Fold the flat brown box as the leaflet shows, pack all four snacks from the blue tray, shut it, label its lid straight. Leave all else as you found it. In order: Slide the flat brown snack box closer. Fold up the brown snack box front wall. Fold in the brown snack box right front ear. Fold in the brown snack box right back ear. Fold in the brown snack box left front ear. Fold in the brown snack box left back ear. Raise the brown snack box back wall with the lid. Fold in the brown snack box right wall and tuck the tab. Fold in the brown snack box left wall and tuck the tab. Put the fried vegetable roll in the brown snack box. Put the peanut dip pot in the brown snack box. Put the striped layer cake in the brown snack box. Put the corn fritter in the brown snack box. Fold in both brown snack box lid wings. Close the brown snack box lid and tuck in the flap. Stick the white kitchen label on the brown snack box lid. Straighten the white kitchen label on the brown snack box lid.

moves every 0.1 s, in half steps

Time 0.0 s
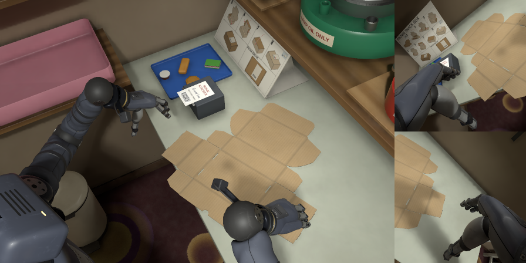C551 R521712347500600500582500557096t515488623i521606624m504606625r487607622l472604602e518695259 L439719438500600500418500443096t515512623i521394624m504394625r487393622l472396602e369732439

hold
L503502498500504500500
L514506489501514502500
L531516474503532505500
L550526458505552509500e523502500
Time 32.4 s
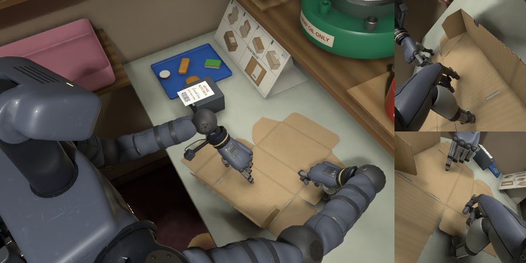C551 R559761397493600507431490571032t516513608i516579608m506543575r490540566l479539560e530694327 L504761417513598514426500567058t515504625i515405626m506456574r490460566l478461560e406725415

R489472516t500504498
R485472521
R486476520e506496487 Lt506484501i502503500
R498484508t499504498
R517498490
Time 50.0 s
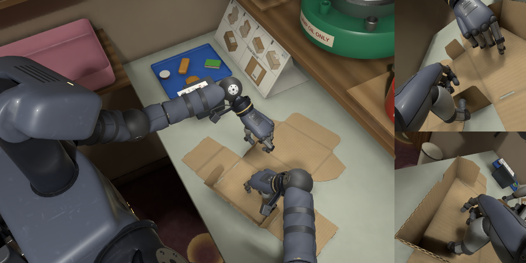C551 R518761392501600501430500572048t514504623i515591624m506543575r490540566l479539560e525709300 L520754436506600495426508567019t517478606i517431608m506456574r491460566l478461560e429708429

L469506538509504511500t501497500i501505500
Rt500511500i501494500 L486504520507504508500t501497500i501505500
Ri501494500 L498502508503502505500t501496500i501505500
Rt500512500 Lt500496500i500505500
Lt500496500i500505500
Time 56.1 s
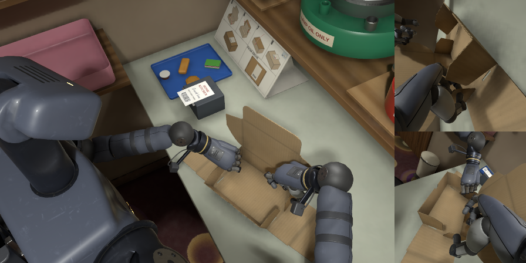C551 R534733377497600503431496572030t516516607i516578608m506544574r490540566l479539560e534697288 L500757423541581542427501569000t516463606i519450607m507455562r490457556l478459551e387725418

R577504434503500505500
R577504434503500505500
R573510439505500504500
R564522447
R546544460502500503500
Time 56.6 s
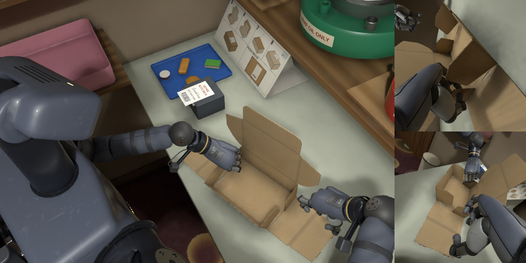C551 R552736360494600508431490572030t516515607i516578608m506544574r490540566l479539560e534693276 L500757423541581542427501569000t516463606i519450607m507455562r490457556l478459551e387725418

R532564476
R517584490
R507596496
R500592500
R499578503
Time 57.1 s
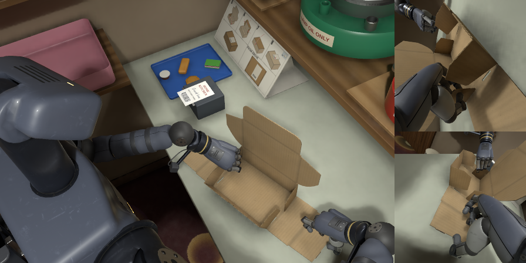C551 R554758357493599508431489572030t516515607i516579608m506544574r490540566l479539560e531699278 L500757423541581542427501569000t516463606i519450607m507455562r490457556l478459551e387725418

R502546503
R502518503
hold
R502502503
hold
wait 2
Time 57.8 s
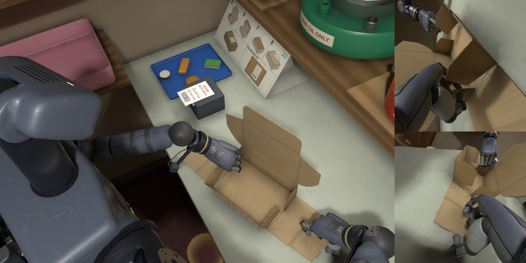C551 R554762357493599508431489572030t516515607i516579608m506544574r490540566l479539560e529701279 L500757423541581542427501569000t516463606i519450607m507455562r490457556l478459551e387725418

R502500503e506492499
hold
hold
hold
R504510502
R504518502
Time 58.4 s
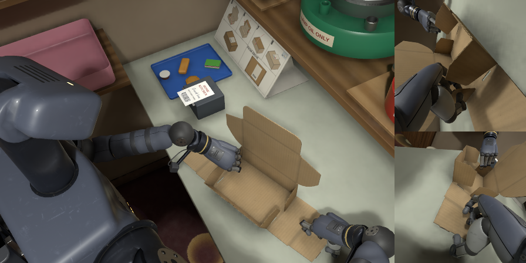C551 R554762357493599508431489572030t516515607i516579608m506544574r490540566l479539560e530701279 L500757423541581542427501569000t516463606i519450607m507455562r490457556l478459551e387725418

R502520503
R499516505
R493510511
R487506517
R490506515
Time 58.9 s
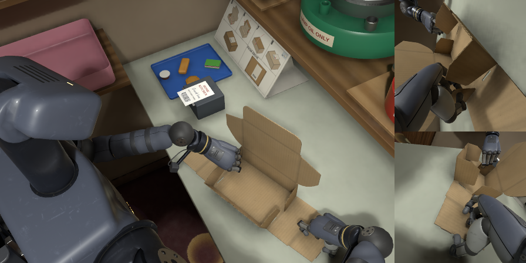C551 R553765358493599508431490572030t516515607i516579608m506544574r490540566l479539560e529702280 L500757423541581542427501569000t516463606i519450607m507455562r490457556l478459551e387725418

R496504509
R497498507t500501500
R497492507
R496486509t500503499
R496480509t499503499
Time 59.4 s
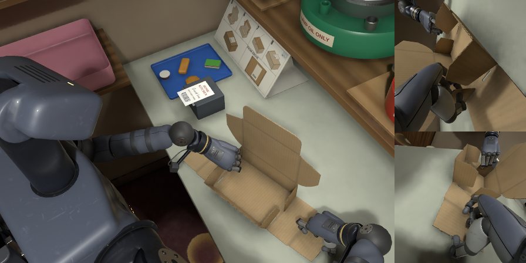C551 R552763359493599508431490572033t517513608i516579608m506544574r490540566l479539560e529701280 L500757423541581542427501569000t516463606i519450607m507455561r490457556l478459551e387725418

R493474511
R489468516t499504498
R483466522t499504498
R479468527t498505497
R475474529
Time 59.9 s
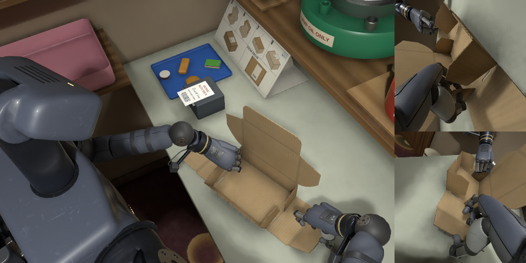C551 R549754362494599508431490572031t516515607i516579608m506544574r490540566l479539560e531699278 L500757423541581542427501569000t516463606i519450607m507455561r490457556l478459551e387725418

R476480531
R476488531
R478492530
R486500520t499499500
hold
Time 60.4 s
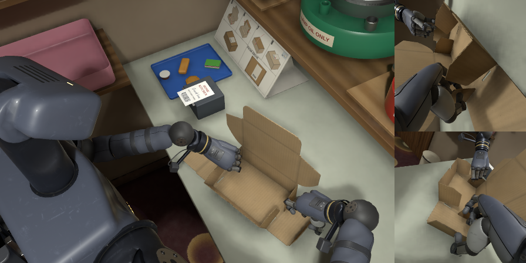C551 R543749368493599508431490572027t515519606i516579608m506544574r490540566l479539560e531700280 L500757423541581542427501569000t516463606i519450607m507455561r490457556l478459551e387725418

Rt500498500
Rt500498500
hold
Rt500498500
Rt500498500
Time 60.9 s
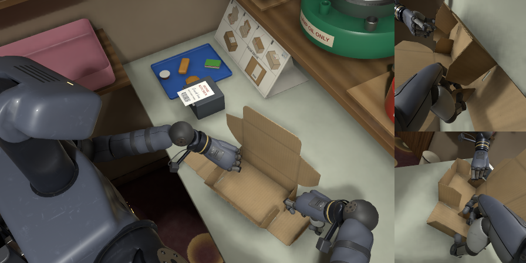C551 R543749368493599508431489572030t515516607i516579608m506544574r490540566l479539560e531700280 L500757423541581542427501569000t516463606i519450607m507455561r490457556l478459551e387725418

R504506502t501500500i500495500
R504510500t501500500
R506514499i501495500
R508516498i500495500
R506516499i501495500
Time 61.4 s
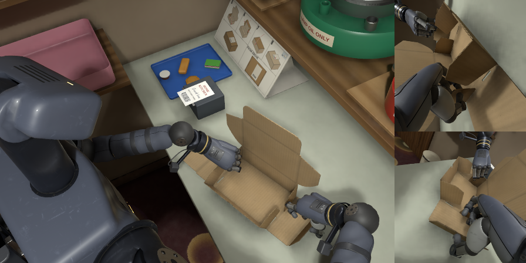C551 R544751367493599508431489572027t516516607i517572608m506544574r490540566l479539560e530700280 L500757423541581542427501569000t516463606i519450607m507455561r490457556l478459551e387725418

R505514501i501495500
R505510501i501495500
Ri500495500
Ri500495500
Ri500495500
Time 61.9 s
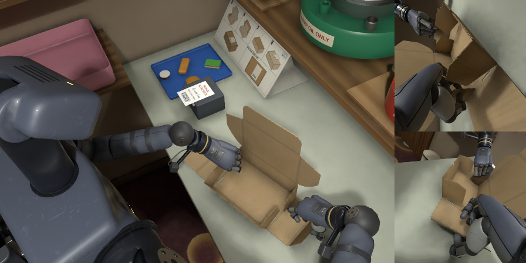C551 R544753366493599508431489572023t516516607i518564608m506544574r490540566l479539560e530701280 L500757423541581542427501569000t516463606i519450607m507455561r490457556l478459551e387725418

Ri501495500
Ri501495500
Ri501495500
Ri500495500
Ri500495500
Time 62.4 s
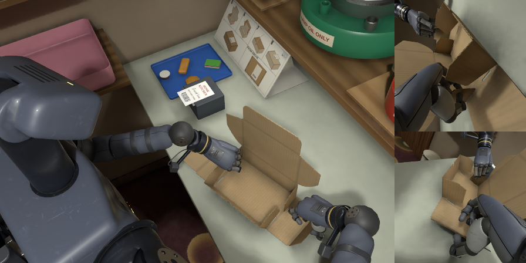C551 R544753366493599508431489572019t516516607i519557608m506544574r490540566l479539560e530701280 L500757423541581542427501569000t516463606i519450607m507455561r490457556l478459551e387725418

Ri500495500
Rt500501500i500499500
Rt500503499i500499498m500500499r500500499l500500499
Rt500506499i501497497m500500497r500500497l501500497
Rt500506499i501496497
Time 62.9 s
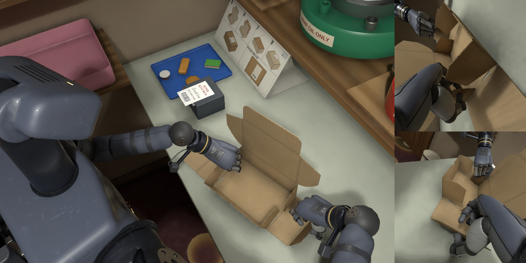C551 R544753366493599508431489572016t516518607i519553607m506544574r490540566l479539559e530701280 L500757423541581542427501569000t516463606i519450607m507455561r490457556l478459551e387725418

Rt501506499i501495498m500500497r500500497l501501497
Rt501505499i501496499m500500497r500500497l501500497
Rt501504499i501496500m500500497r500500497l500500498
Rt500504499i500496499m500500497r500500497l500500498
Rt501505499i500496499m500500497r500500497l500500498
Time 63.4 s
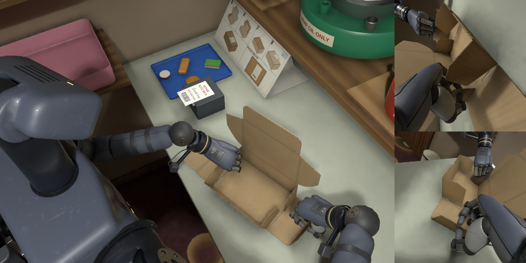C551 R545753366493599508431489572003t517526605i521546605m506544568r490540560l479539554e530701280 L500757423541581542427501569000t516463606i519450607m507455561r490457556l478459551e387725418

Rt501505499i501496498m500500497l500501498
Rt501505499m500500497r500501498l500501498
Rm500500497
Rm500501498r499501499l500501499
Rr499501499
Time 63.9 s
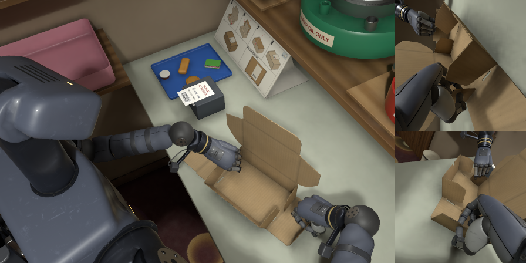C551 R544753366493599508431489572000t517531605i520545605m507544564r491541557l479540552e530701280 L500757423541581542427501569000t516463606i519450607m507455561r490457556l478459551e387725418

Rt500502499i501496498m500501499l500501499
R497492511r500501499
R487474522497502499500
R481462526496502498500
R482460525496502498500
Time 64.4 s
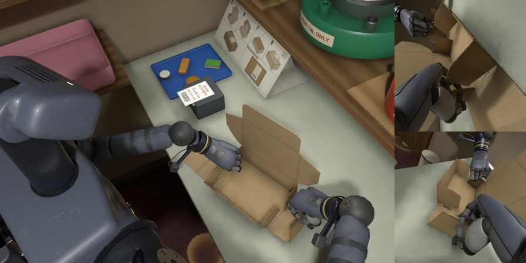C551 R541747370494600507432491573000t517531606i520545606m507545563r490542556l478542551e531700280 L501757423541581542427501569000t516463606i519450607m507455561r490457556l478459551e387725418

R483464522496500498500
R481466523
R477470528496500498500
R473476533495500496500
R467482539491500494500
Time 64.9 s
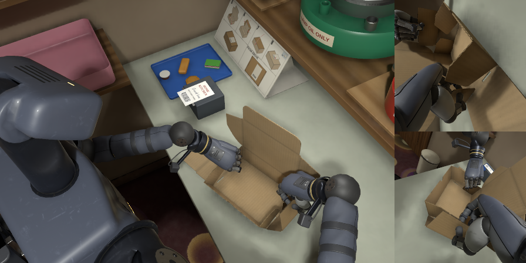C551 R535738376498600503432497573000t517531606i520546606m507545563r490542556l478542551e533698284 L501757423541581542427501569000t516463606i519450608m506454561r490457556l478459551e387725418

R461490544489500490500
R457498549489500490500t500503498i501495495r500501499
R457506549488500491500
R469508538490500492500e503498543
R486506520t500501499
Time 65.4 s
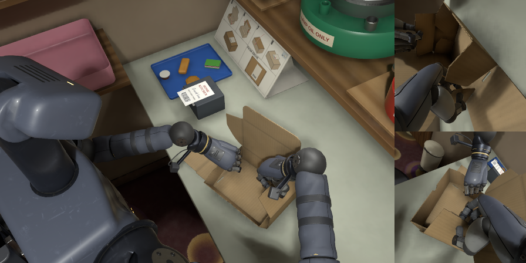C551 R524737386508599493432510573000t517532605i520549607m507545563r490543556l478542551e534698297 L501757423541581542427501569000t516463606i519450608m506454561r490457556l478459551e387725418

hold
hold
R516502488502498503500t500501500i501494495
R527502474504500507500i500498499
R528500473505500509500t500499500i500501500
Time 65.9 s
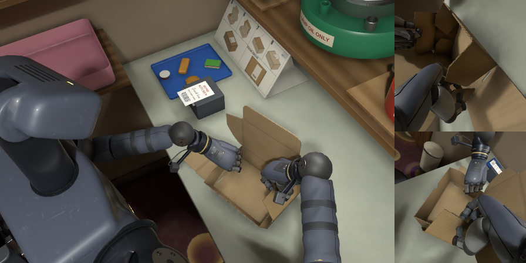C551 R527737383505600495432507573001t517531605i520549607m507545563r490543556l478542551e534698294 L501757423541581542427501569000t516463606i519450608m506454561r490457556l478459551e387725418

R524494481507500508500t500497501i500502501
R521484485507500508500t500496500i500503501
R524472481506500506500t500495500i500505501
R539460467506508506500t499490501i498519500m500499505r500498504l500499504
R555456448506516506500t498486508i498522499m500499506r500499503l500499503
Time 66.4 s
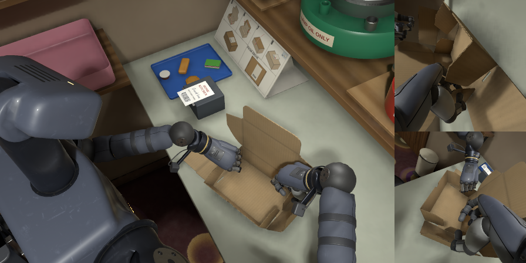C551 R535729375499600502435498576016t516521607i519562608m507544565r490541558l478541553e535695285 L501757423541581542427501569000t516463606i519450608m506454561r490457556l478459551e387725418

R557470433506524506500t499484515i496527508m500500506r500498507l501498505
R553488426505532504500t501486516m500500506r500499504l500500503
R549500423505534504500t501494507i498510506m500500505l500500503
R548504422505534504500t497499498m500499504r500500502l500500503
R544508426505536504500t497503493r500500502l500500502
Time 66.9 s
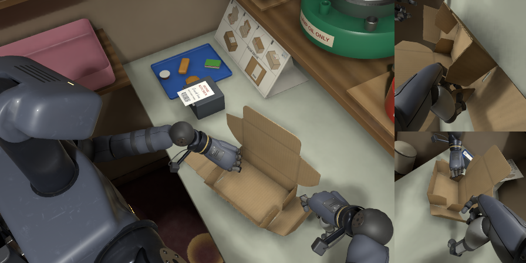C551 R548726354497600508461491592041t514508620i515584616m507543574r490540563l478540558e531687260 L501757423541581542427501569000t516463606i519450608m506454561r490457556l478459551e387725418

R536514436507536503500r500500502
R518532456507536503500t501501497r500500502l501500501
R498548478508534502500
R485558490510534501500e479474461
R481560495509534499500l500499501
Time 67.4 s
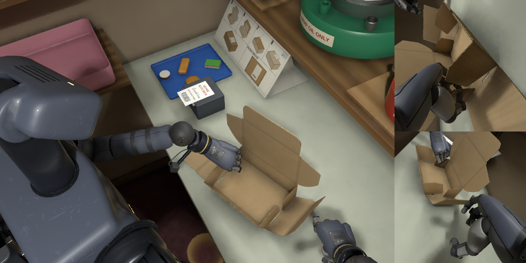C551 R549737345499599517493483598039t515509616i515584616m507543574r490540566l479540559e524677243 L501757423541581542427501569000t516463606i519450608m506454561r490457556l478459551e387725418

R480560498509534499500
R480556498510532501500
R488536500507520500500
hold
R502502503
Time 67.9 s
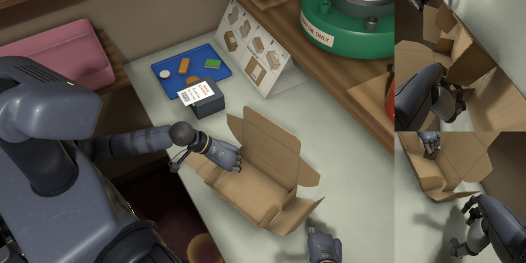C551 R546746344503597523511477597039t515509616i515584616m507543574r490540566l479539560e521677240 L501757423541581542427501569000t516463606i519450608m506454561r490457556l478459551e387725418

hold
R502502503
hold
Rt500499500i499501501
Rt501495504i499506505
Rt503488507i499514508
Rt500483507i501516506
Rt497486503i501512502
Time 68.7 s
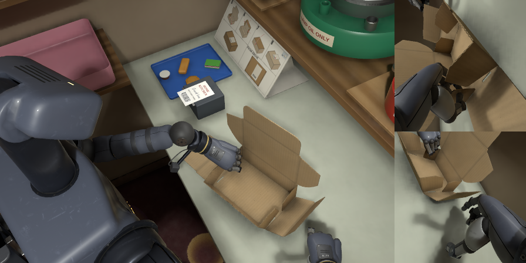C551 R546746344503597523511477597059t517497623i514599624m507543574r490540566l479539560e521677240 L501757423541581542427501569000t516463606i519450608m506454561r490457556l478459551e387725418

Rt500492500i501507499
Rt500496499
Ri500501500
hold
hold
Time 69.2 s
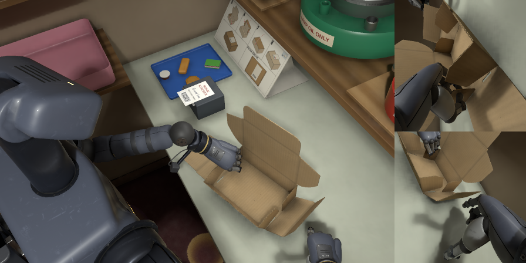C551 R546746344503597523511477597071t515488623i515606624m507543574r490540566l479539560e521677240 L501757423541581542427501569000t516463606i519450608m506454561r490457556l478459551e387725418

hold
hold
Rt500513502i506501500m499499493r500498495l501499495
Rt500515502
Rt500512501i505502499m499499494r500498495
Ri502504499m500498495r500499497
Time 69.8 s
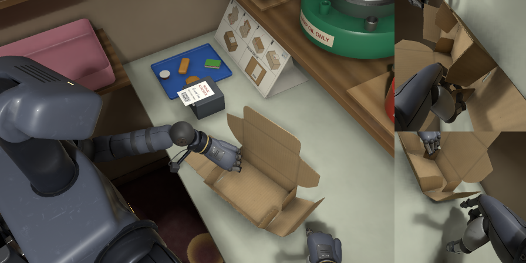C551 R546746344503597523511477597055t515502625i521604625m506542567r491538560l479538555e521677240 L501757423541581542427501569000t516463606i519450608m506455561r490457556l478459551e387725418

Ri501505498m500498497l500500499
hold
Ri500503499
hold
hold
R481508514503510501500i500500499e484524496
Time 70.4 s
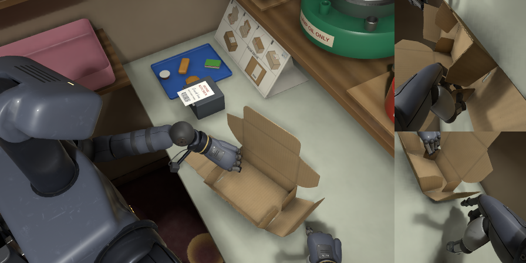C551 R546746344503597523511477597056t515503624i522608623m506540564r491538559l479538554e521677240 L501757423541581542427501569000t516463606i519450608m506455561r490457556l478459551e387725418

R457514526507520500500i500499500e457560491
R449514531509524499500i500497501e425596492
R451508532510528497500i500492502e395618500
R451502535513532494500i500494502
R450492537516534492500i500496501
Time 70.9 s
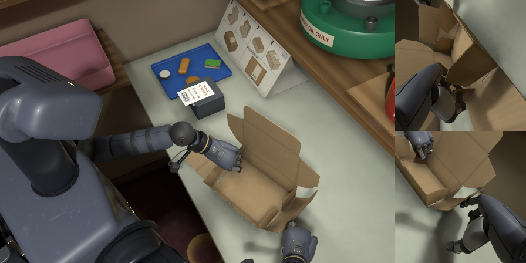C551 R534748351509595529530469590053t515503624i521601625m506540564r491538559l479538554e498702240 L501757423541581542427501569000t516463606i519450608m506455561r490457556l478459551e387725418

R452484541518532491500i500497500
R451482543519532489500i500500499
R451484543518532487500
R454490544516532488500i500500499
R461494547514532489500i501497500e345522596
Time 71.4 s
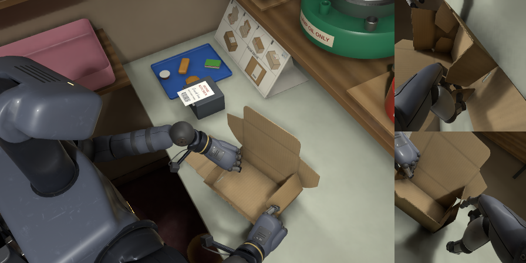C551 R520744362531586540554450568052t515503624i521599625m506540564r491538559l479538554e453723258 L501757423541581542427501569000t516463606i519450608m506455561r490457556l478459551e387725418

R484500552512530488500i501493501e385512600
R507504554506526491500i501489501e428510597
R519504547502516496500i500488501e483514569
R521504539500504500500i499491501e533520527
R514508527494490506500t500501500i499499501e578522486
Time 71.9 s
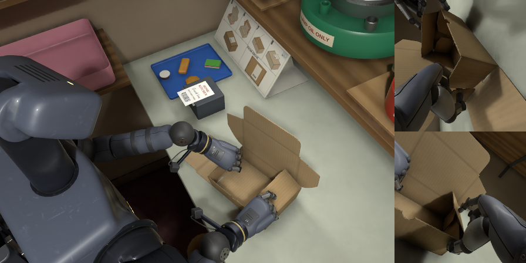C551 R521743374543582538562443554045t515502624i521585626m506540564r491538559l479538554e440727278 L501757423541581542428501569000t516463606i519450608m506455561r490457556l478459551e387725418

R505512520488480512500t500502500i499507500e610518461
R503516517484478517500t501502500i500514498e629512462
R505518516480478517500t501502500i500514498e626506477
R507516515476478519500t502502500i502513497e611500498 L496528505
R508514516475480520500i502506498e595498515 L496526505
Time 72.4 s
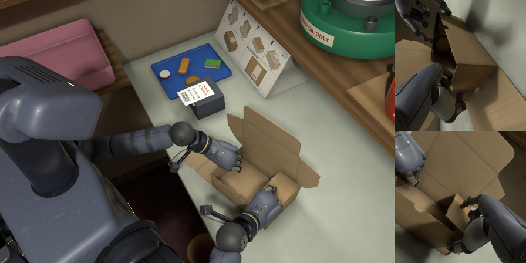C551 R521747378524592531556461573052t516504624i520602624m506540564r491538559l479538554e470730272 L501757423541581542427501569000t516463606i519450608m506455561r490457556l478459551e387725418

R506516517473484521500
R503516517472486519500
R504516514473486517500
R505512509473484517500
R497506495475476513500
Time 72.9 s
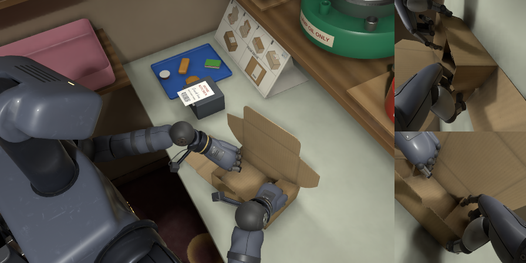C551 R521751380505600508549490587053t517504624i522604622m506540564r491538559l479538554e489729281 L501757423541581542428501569000t516463606i519450608m506455561r490457556l478459551e387725418

R488502479482468509500
R489500474491464505500t498498500
R494500478497462502500t498498500
R503502489498464501500i500496501
R511504498498464501500i500495501
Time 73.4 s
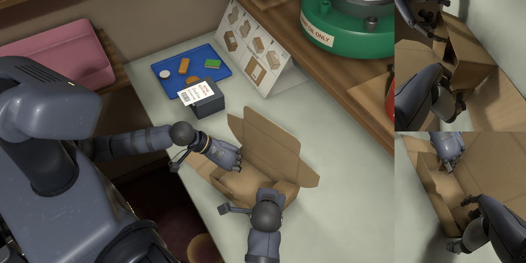C551 R518751374501600500518500598054t515503624i522605622m506540564r491538559l479538554e500723276 L501757423541581542428501569000t516463606i519450608m506455561r490457556l478459551e387725418

R515502502498464501500i501495501
R516502504501464502500i501495501
R516502504501464502500i500496501
R516502504500464500500i500496501
R518500506500464500500i500496501
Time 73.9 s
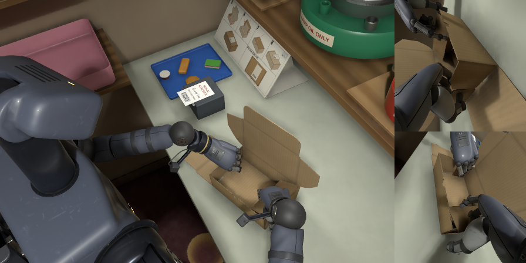C551 R522751375500600501483499599052t515503624i523600623m506540564r491538559l479538554e511717276 L501757423541581542428501569000t516463606i519450608m506455561r490457556l478459551e387725418

R518500506498464501500
R519500507501464502500i500496500
R521500511504464502500
R521500511504464502500i500496500
R521500511505466504500i500496501
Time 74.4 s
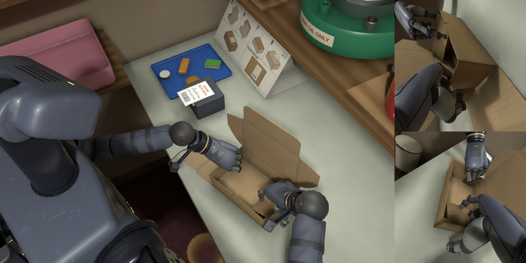C551 R526750377499600503451497587051t515503624i523596623m506540564r491538559l479538554e519713282 L501757423541581542428501569000t516463606i519450608m506455561r490457556l478459551e387725418

R514502508504478502500i500495501
Ri500495500
Ri500495500
hold
R504504502501498502500t500505500i493494501m501503510r499503507l500501505
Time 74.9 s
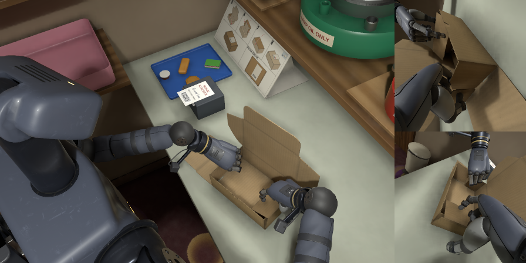C551 R528750378497600505442495582049t515503624i523593624m506540565r491538559l479538554e521712284 L501757423541581542428501569000t516463606i519450608m506455561r490457556l478459551e387725418

R510510505505486504500i491493502
R517514508507476508500t500505500m500503508l500501504
R516512507507484508500t500505500i497496501
R511510503506496506500t500505500i499498500
R507508500504500502500t500504500
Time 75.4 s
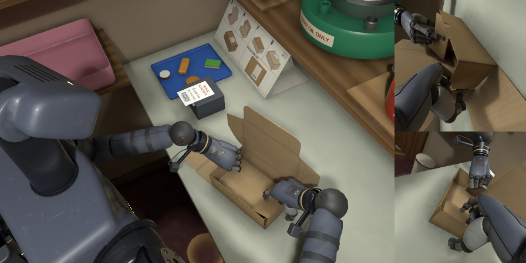C551 R529751379490599511434485573042t515511624i516592625m506544574r490540566l478539559e521712287 L501757424541581542428501569000t516463606i519450608m506455561r490457556l478459551e387725418

Rt500504500i499499500
hold
Rt500503500
hold
Rt500502500
Rt500502500
Rt500502500
Rt500502500
Rt500497500
Rt500504500i500490501m500500499r500500499
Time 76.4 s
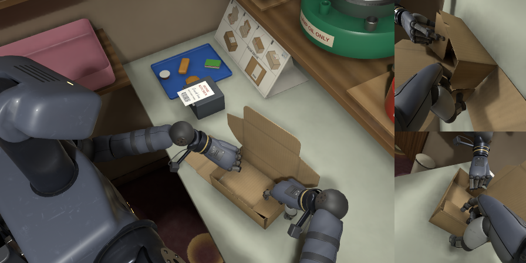C551 R529751379491599511433485573037t515516624i515592625m506544574r490540566l478539559e521712287 L501757424541581542428501569000t516463606i519450608m506455561r490457556l478459551e387725418

Rm500500498r500500498l501500499
Rl501500498
R507508500t500503499m500499498r500500498
hold
Rl500500499
Ri500492500
hold
Rr500501499
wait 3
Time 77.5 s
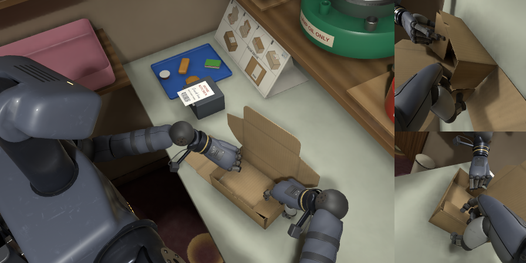C551 R529751379490599511434485573029t515522623i515590625m506543571r490541563l479539557e521712287 L501757424541581542428501569000t516463606i519450608m506455561r490457556l478459551e387725418

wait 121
Rt501507501
Rt501512502
Rt501513501
Rt501512500
hold
